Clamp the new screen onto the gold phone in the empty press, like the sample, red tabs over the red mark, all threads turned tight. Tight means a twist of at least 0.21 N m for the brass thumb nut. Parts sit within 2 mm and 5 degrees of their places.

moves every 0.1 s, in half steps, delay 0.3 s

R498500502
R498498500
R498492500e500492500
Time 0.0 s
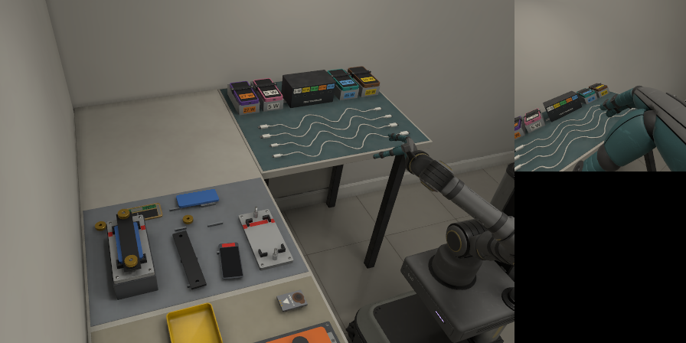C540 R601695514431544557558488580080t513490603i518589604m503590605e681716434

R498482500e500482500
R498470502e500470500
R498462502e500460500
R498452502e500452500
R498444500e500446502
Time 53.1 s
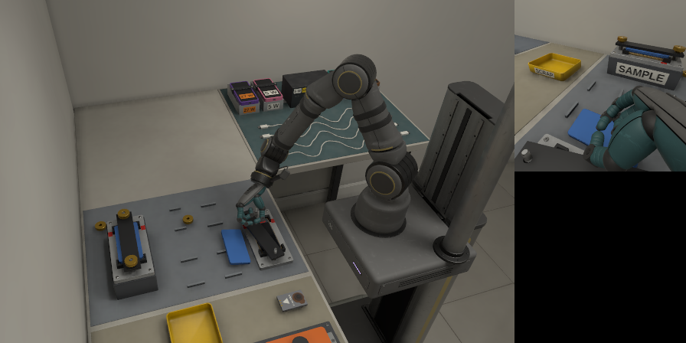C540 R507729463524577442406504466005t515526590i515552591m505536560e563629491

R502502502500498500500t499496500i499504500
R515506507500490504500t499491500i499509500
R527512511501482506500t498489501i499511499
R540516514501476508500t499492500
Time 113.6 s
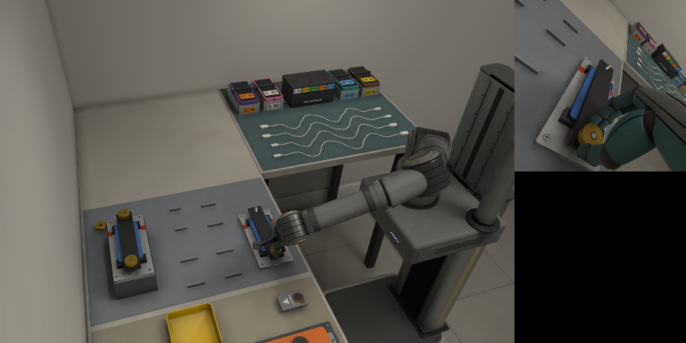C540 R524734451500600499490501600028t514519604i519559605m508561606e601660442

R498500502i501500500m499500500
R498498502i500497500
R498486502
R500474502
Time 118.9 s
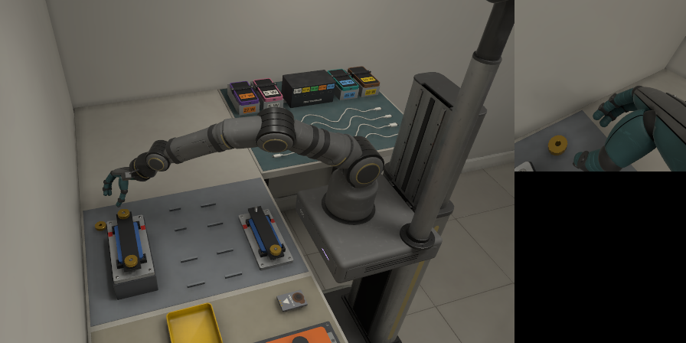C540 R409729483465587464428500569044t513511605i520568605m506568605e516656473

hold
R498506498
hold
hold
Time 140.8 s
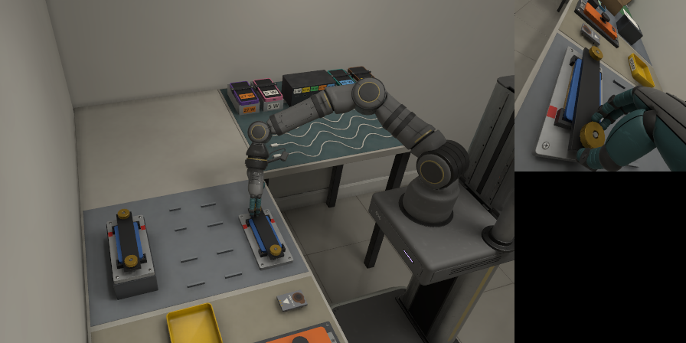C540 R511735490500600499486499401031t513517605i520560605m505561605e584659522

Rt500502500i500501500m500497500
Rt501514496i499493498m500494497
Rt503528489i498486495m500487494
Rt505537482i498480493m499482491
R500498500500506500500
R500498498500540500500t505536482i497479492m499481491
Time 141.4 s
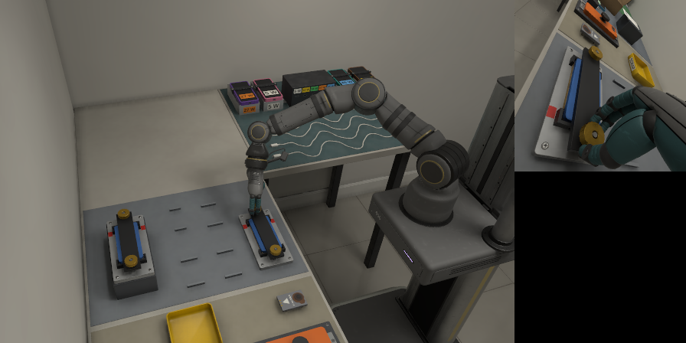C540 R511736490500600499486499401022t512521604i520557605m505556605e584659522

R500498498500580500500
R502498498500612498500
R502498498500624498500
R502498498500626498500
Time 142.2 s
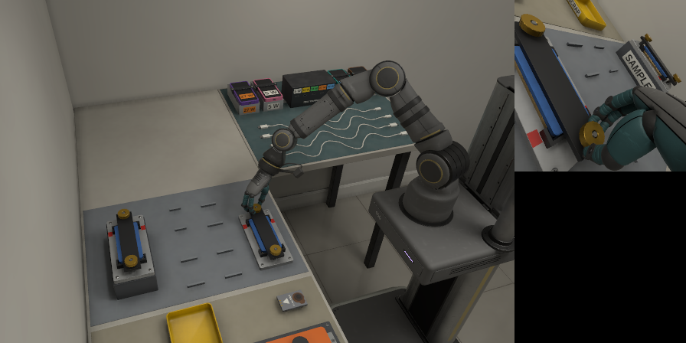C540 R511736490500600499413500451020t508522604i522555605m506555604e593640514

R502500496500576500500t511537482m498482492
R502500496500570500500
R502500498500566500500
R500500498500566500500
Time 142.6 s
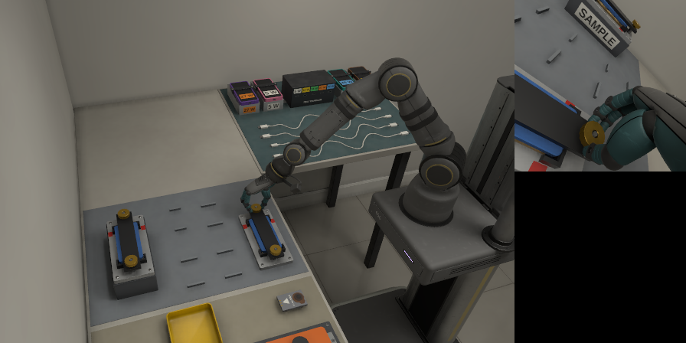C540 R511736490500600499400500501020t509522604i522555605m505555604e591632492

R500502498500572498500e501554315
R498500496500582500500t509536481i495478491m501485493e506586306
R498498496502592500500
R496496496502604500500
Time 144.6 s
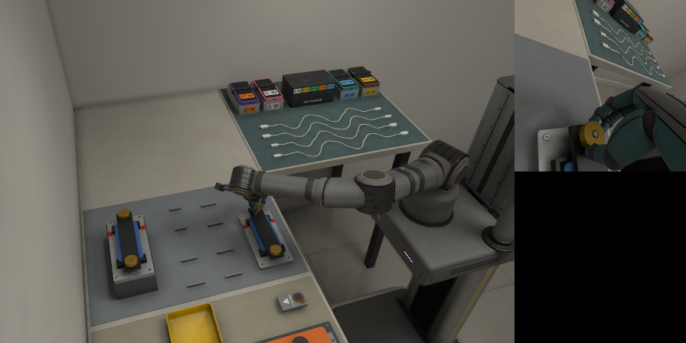C540 R511736490500600499555501583019t507523604i520556605m503554605e575677447

Rt515536482i497478491m502484493
hold
hold
R496496504500514502500t514536481i493477490
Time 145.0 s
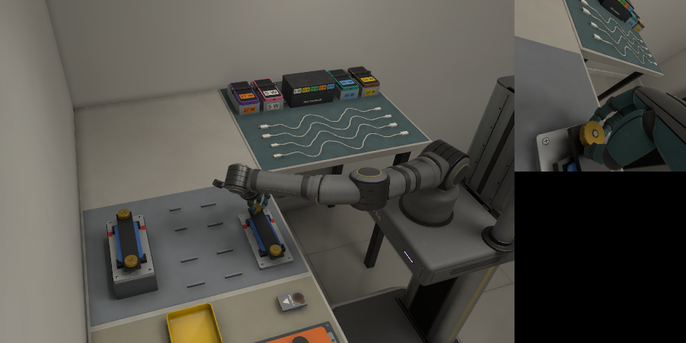C540 R511736489500600499559500581018t509523604i523556605m503554604e573678449

R494496505500526502500
R494496505500534502500
R495496507500532502500i491476489m501487493
R495496507500522500500
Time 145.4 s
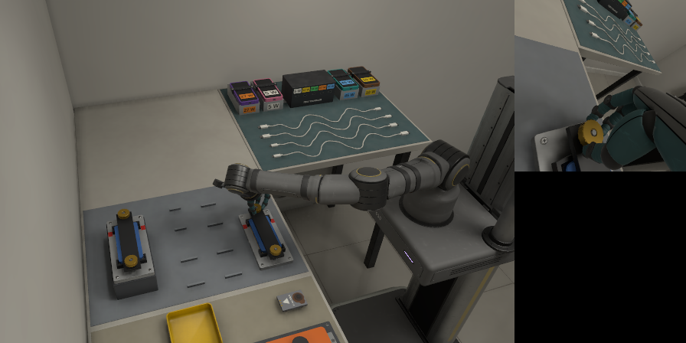C540 R512736489500600499563501577017t510523604i526555605m504552604e573678450

R495496507500512500500
Rt516536481i495475489m500488494
hold
R493496507500502502500i498476490
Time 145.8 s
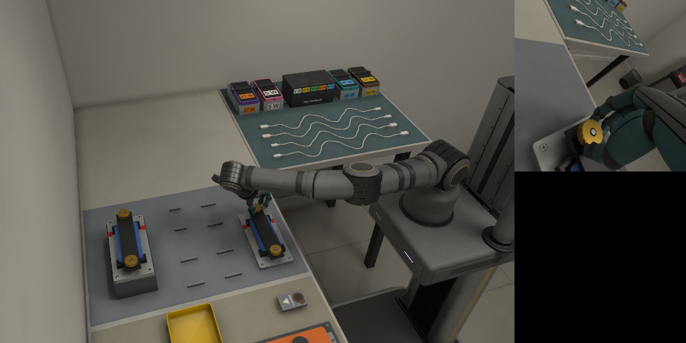C540 R512736489500600499574500568017t509524604i520557605m505551604e570679455

hold
Ri496475489
Rt504527489i495485495m501491495
R491494511t501510497i496495499m500498499
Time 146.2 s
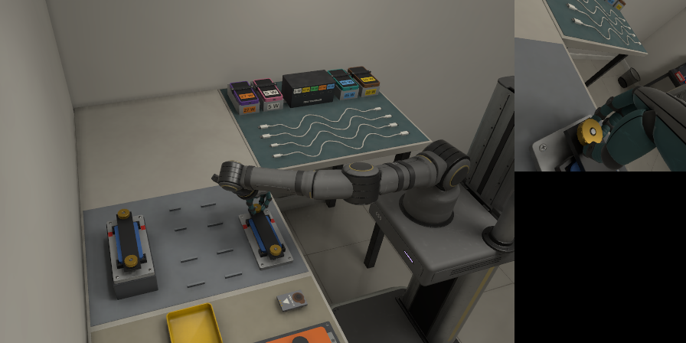C540 R512736489500600499574500567016t511524604i524557605m504550603e570679455

R491490511t500499500i498501500m500502501
R493484509t502497500i499501500m499502500
R493478509t503497500i500501500m500502500
R495476507t503498500i499502500m500501499
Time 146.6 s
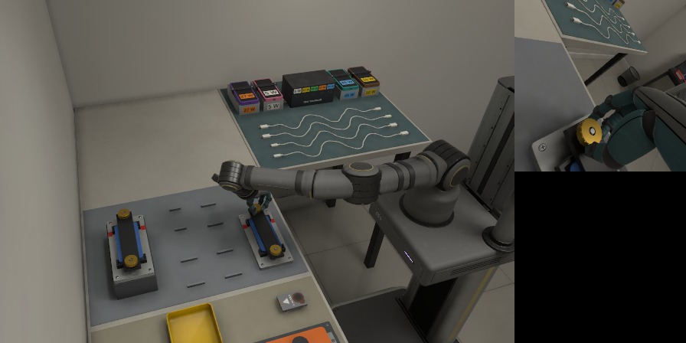C540 R512736489500600499575501567018t507524603i523558606m503551604e570679455

R496476504t502495500i500505500m501503499
R500484500t502490500i499510499m501512500
Rt502491501i498508500m502512501
Ri498504500
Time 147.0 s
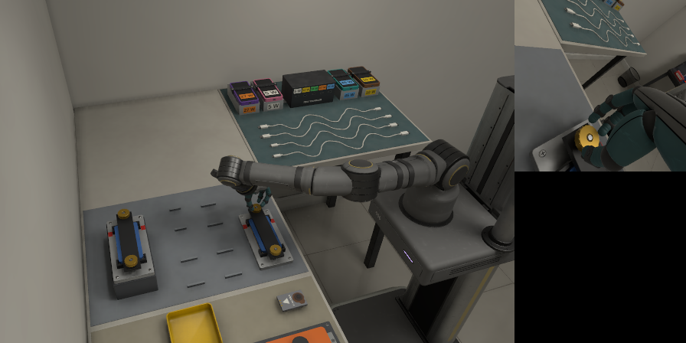C540 R511732490500600499575501567028t510518604i523562606m503556604e570677456

Ri498501500m501504501
hold
hold
hold
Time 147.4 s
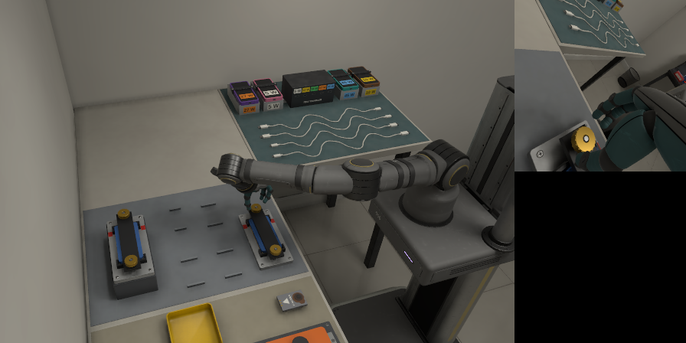C540 R511731490500600499574501567044t512511605i520568605m505567605e570677456

R500500500502500498500
R500502500
R500516500
R500530502502494500500
R498530502500466500500e516512462
R498518500500432500500e539498426
R500504500500406500500e559482404
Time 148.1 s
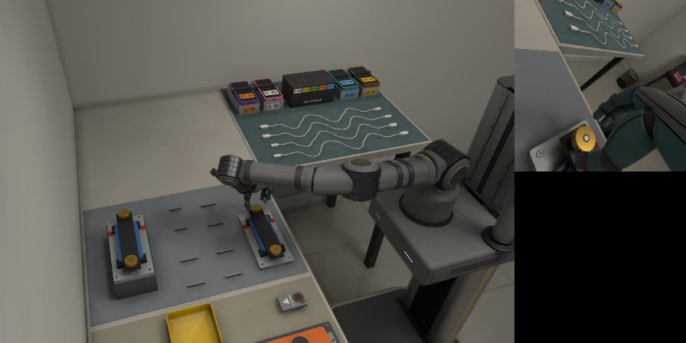C540 R511733490501600500574499567044t512511605i520568605m505568605e570678456

R502498500500402500500
R502496502502430500500
R502498502502462500500
hold
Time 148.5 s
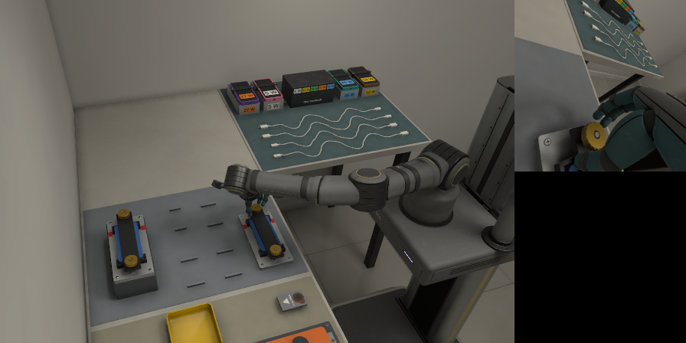C540 R511736490501600500537500593044t512511605i520568605m505568605e578676443

R500500500500498500500t501504500i500497500m500497500
Rt501506500i500495500m500495500
Ri500495500m500495500
Rt500505500i500495500m500495500
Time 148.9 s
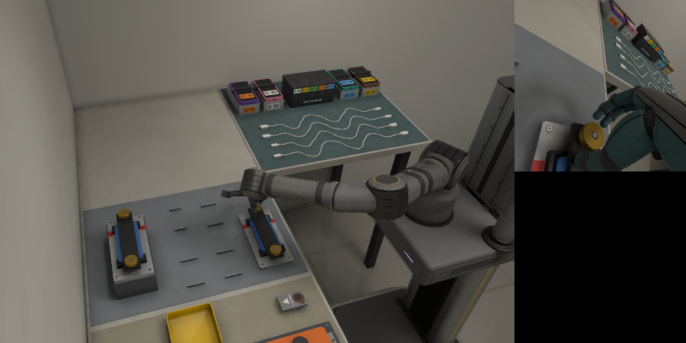C540 R511736490501600501521499598044t512511605i520568605m505567605e581675439

Rt500504500i500495500m500495500
Rt500504500i500495500m500495500
Rt500504500i500495500m500495500
Rt500504500i500495500m500495500
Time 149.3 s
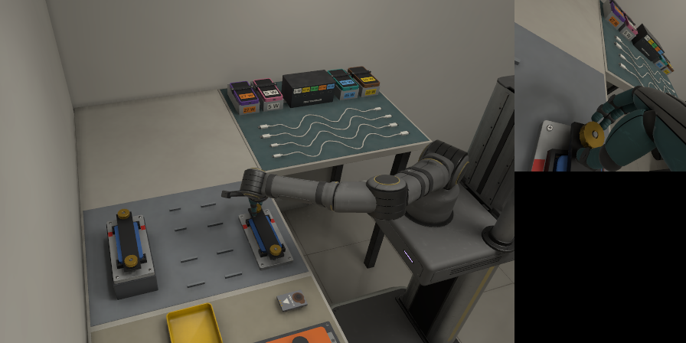C540 R511736490501600501521499598032t513517605i520562605m505561605e581674439

Rt500502500i500501500m500499500
Rt501514496i499493498m500493497
Rt503528489i498486495m500487494
Rt504538482i497480493m499481491
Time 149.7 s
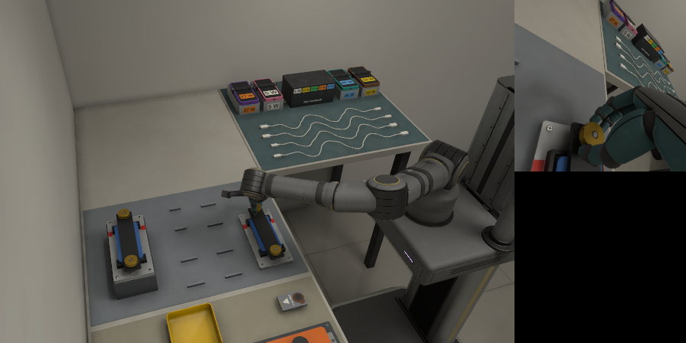C540 R511736490501600501521499598021t513522604i520557605m505556605e581674439

R498498502500502500500t504536482
R498498502500514500500i497480493m499481491
R500498502500530500500t505536482
R502498504500540500500m501481491
R502498502500544500500
R502498502500544500500
R502498502500546500500
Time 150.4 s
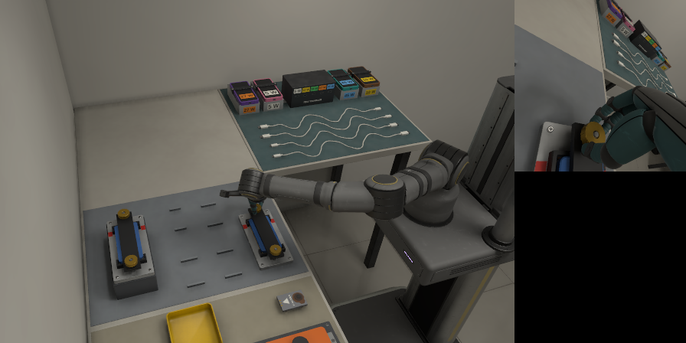C540 R511736490501600501531499595020t510523604i520557605m502556605e579676442

R502498502500546500500t511536482
R500498502500542500500
R500498502500530500500
hold
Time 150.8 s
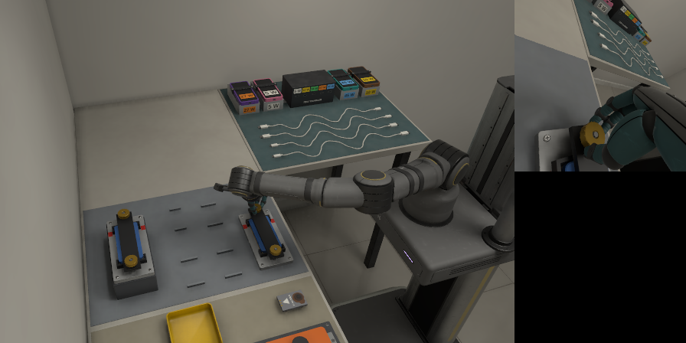C540 R511736490501600501554499584019t507524604i520556605m503555605e574678448

Rt514535482i497480493m501483492
R498498502498502500500
Rt516536482i497480492
hold
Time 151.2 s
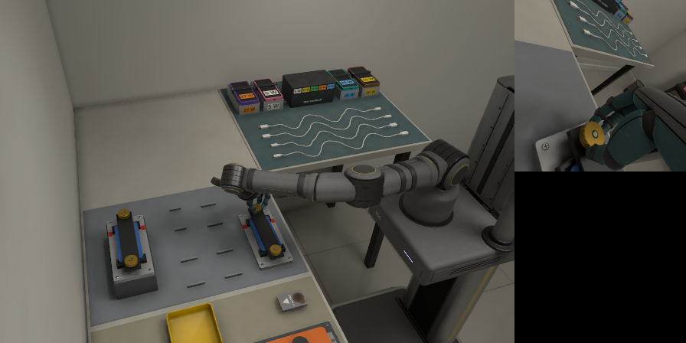C540 R511736490501600501567498574018t505524603i520556605m503554605e571679452

R498498504500502500500
R496498504500512500500t516536481i494480492
R496498504500522502500
R496498504500520502500
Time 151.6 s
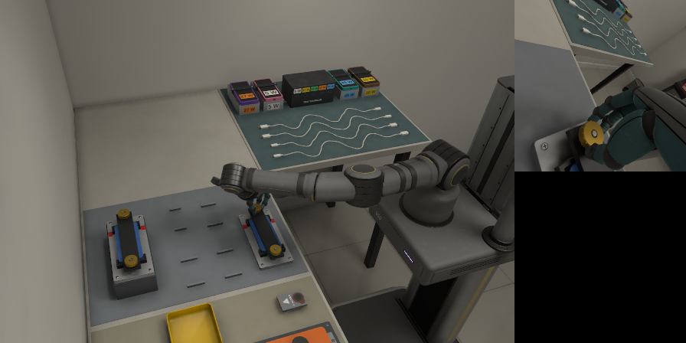C540 R511736489501600501567499574018t507524604i523555605m505555605e571679453

Rt517536480
hold
Rt518537480
hold
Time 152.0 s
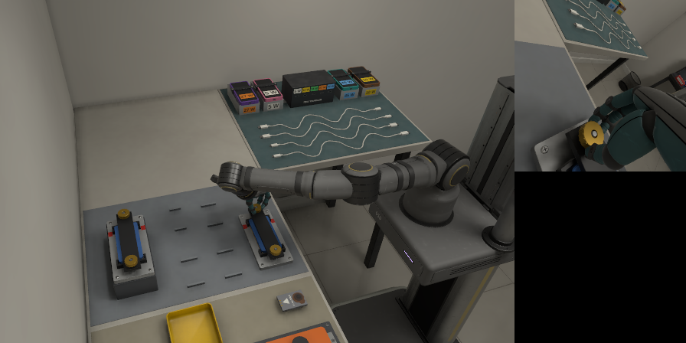C540 R511736489501600501574499568019t507524604i521556605m505555605e570679456

R498498504500504500500
R498498504500514500500t519537479i495478491
R498498504500524500500
R498498504498522500500
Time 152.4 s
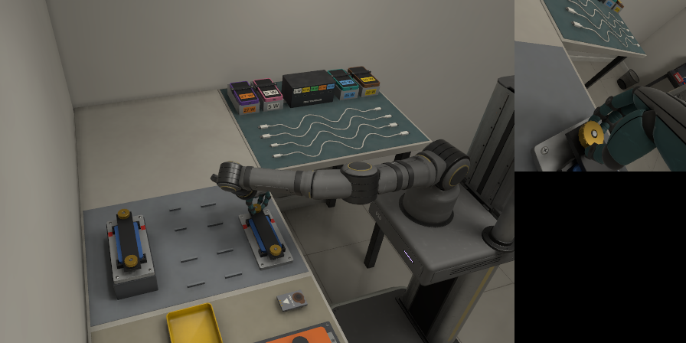C540 R511736489501600501574499567019t507524604i521556605m505555605e570679456

R495498509500514502500t517537479i502479492
Rt506534482i504480493
hold
hold
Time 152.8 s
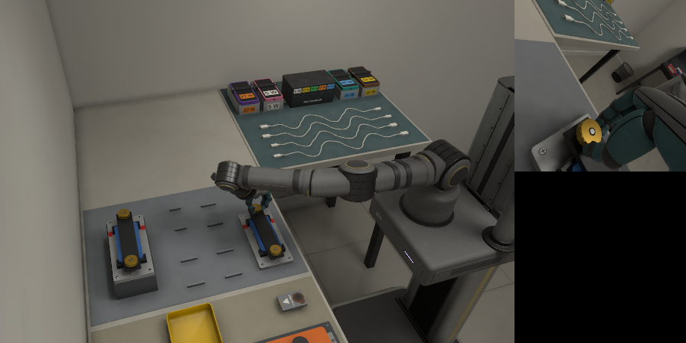C540 R512736488502600500581499559015t512526603i514557605m505549603e568680459

R491494515t507523491i499484495m500492496
R489490515t504508498i499495499m500497499
R489484515t503498501i499501500m500501500
R491478515t503498500i500501500
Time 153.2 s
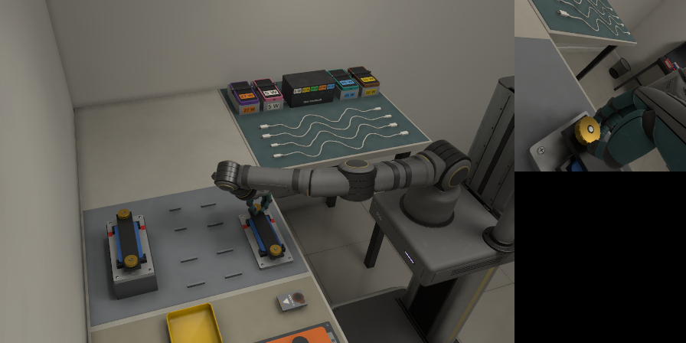C540 R512736488502600500582499558011t507529602i519557605m505549603e568680460

R493472513t503498500i500501500m500501499
R495472509t503499500i500502500m500499498
R496484502t503494500i500505500m500503499
Rt503488501i501510500m501512501
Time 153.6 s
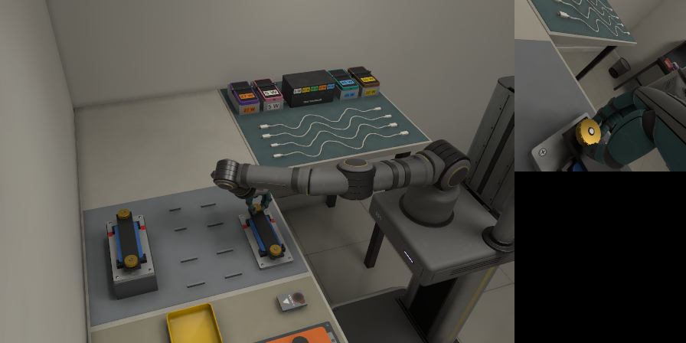C540 R511734489501600501582499558020t506524603i518559606m504554605e568679460

Rt503488501m501513501
R500498502i502504500m501510501
Ri501500500
hold
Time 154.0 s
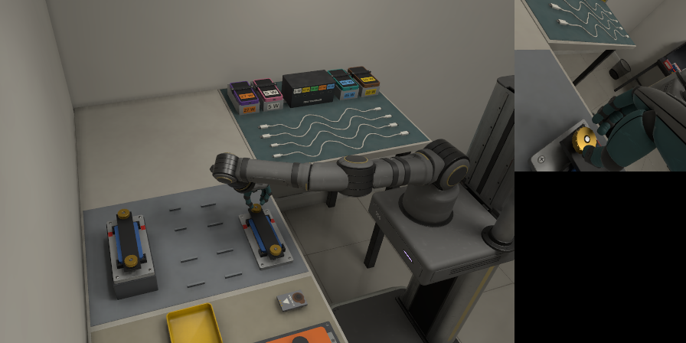C540 R511731490501600501581499558033t511517603i518566606m505560604e568678460

Rm500501500
hold
R502500500498500500500
R502502500
R502516500
R500530500500494500500
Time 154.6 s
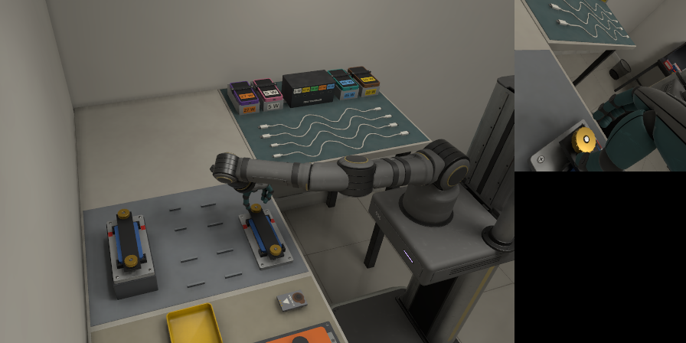C540 R511731490501600501581499558044t512511604i520568606m506567605e568678460

R500530500500464500500e515512454
R500518500500430500500e539502414
R500504500500404500500e559484391
R500498500500400500500
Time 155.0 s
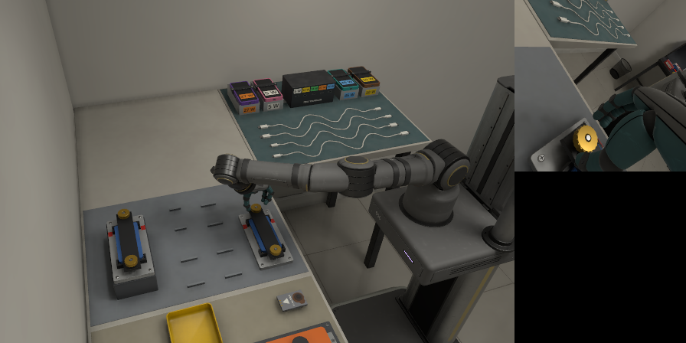C540 R511734490501600500580499560044t512511604i520568606m506567605e569679458

R502496502500426500500
hold
R500498500502488500500
Rt501503500i500498499m500498500
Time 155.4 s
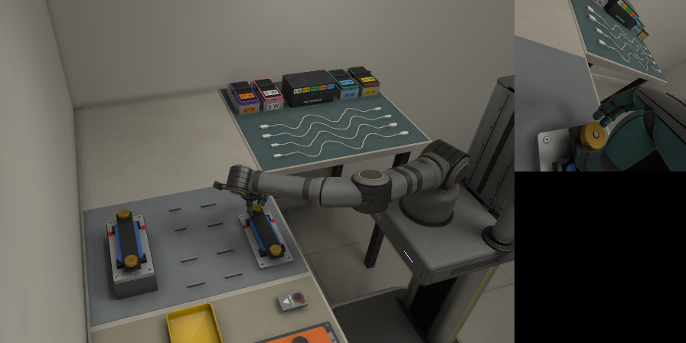C540 R511736490501600500540500592044t512511604i520568606m506567605e578676442

R498500500t501505500i500495499m500495500
Ri500495499
Rt500504500i501495500m500495500
Rt500503500m500495500
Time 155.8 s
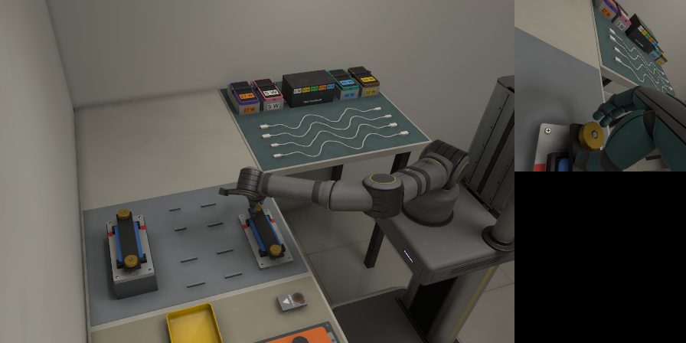C540 R511736490501600500530499595041t512512604i519567605m506566605e579675441

Rt500503500i500496500m500495500
Rt500503500i500496500m500495500
Rt500503500i500496500m500495500
Rt500503500i500496500m499500500
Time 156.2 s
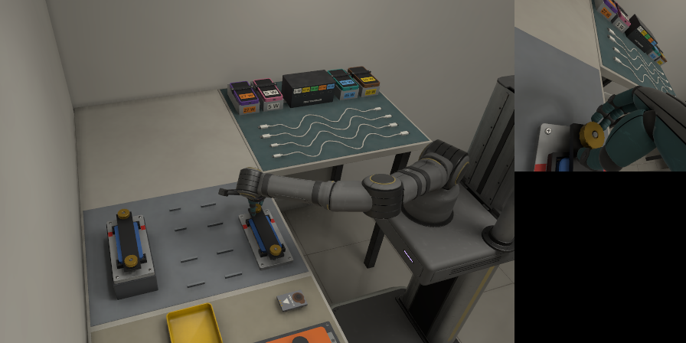C540 R511736490501600501530499595031t513517604i520561605m506560605e579676441

Rt500503500i500496500m500501500
Rt500506499i499498499m500496498
Rt502520494i498491497m500488496
R500500500500502500500t503526491i498487496m499485495
R500498500500516500500m499487495
R500498500500532500500t503525491i498486496m499486495
R500498502498544500500t503529488i498485495m500484493
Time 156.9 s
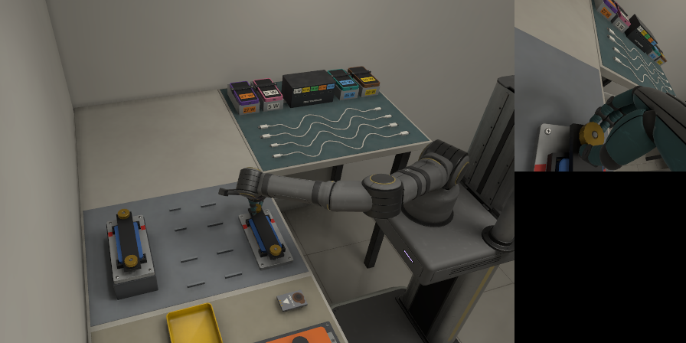C540 R511736490501600501530499595022t513521604i520557605m505556605e579676441

R500500502500548500500t505532486i497483494m500483492
R502500500500548500500t507535483i497482493m499481491
R502498500500546500500t509535483
R502498500498534500500
